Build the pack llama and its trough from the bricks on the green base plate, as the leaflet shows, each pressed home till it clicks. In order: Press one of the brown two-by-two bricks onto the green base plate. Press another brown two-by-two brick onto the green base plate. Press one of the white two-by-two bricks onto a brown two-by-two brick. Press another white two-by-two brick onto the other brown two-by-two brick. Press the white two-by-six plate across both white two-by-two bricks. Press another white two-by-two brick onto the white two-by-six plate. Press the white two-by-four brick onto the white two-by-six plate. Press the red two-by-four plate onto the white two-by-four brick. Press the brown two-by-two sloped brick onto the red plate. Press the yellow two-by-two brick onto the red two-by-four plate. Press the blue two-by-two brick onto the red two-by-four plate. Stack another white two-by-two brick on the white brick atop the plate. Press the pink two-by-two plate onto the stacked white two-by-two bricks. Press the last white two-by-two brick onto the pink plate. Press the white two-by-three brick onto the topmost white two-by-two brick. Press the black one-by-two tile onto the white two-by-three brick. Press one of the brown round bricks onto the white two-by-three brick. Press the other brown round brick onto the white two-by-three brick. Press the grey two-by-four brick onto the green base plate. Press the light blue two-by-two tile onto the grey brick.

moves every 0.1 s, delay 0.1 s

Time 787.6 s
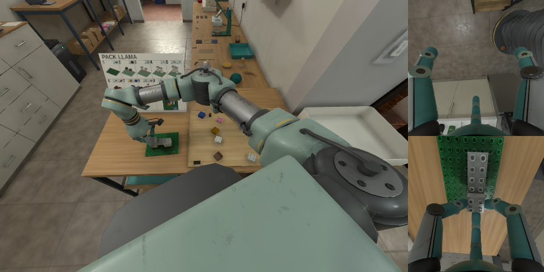C556 R436632332506600502463505407025t500474647i521513646m491506641e503565339 L369568241500600500589500545142t500582647i571459647m429459647e373517171 E473556

R502485500t500497500i503501500m496502501
R504473500t500493500i507503500m488507503
R512461502500499501500m486508504
R525457504500496501500t500497500m487508504
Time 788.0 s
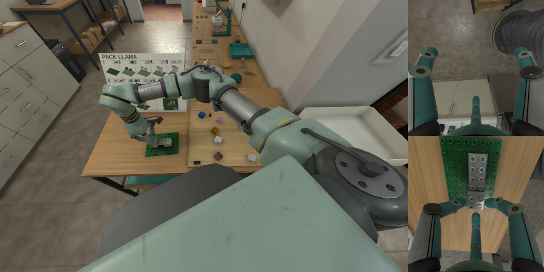C556 R437628332506600502462504407036t500469647i525515646m484509643e503563339 L369568240500600500589500545142t500582647i571459647m429459647e374517171 E473556

R546467508500488500500m491505503
R566481512500481500500m494503502
R580496515499475500500
R587504516499472501500
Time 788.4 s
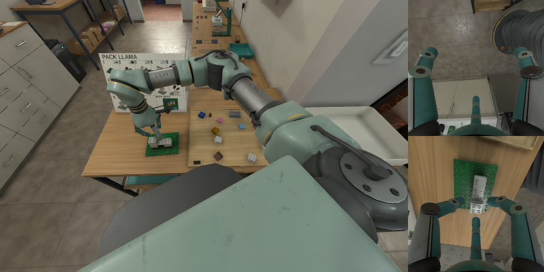C556 R450619334505600503474505404049t500467647i528516646m473516646e513556345 L369568241500600500589500545142t500582647i571459647m429459647e374517171 E473556

R589507515499470501500
R589508514499470500500
R589508512499470500500
R589509509499470500500
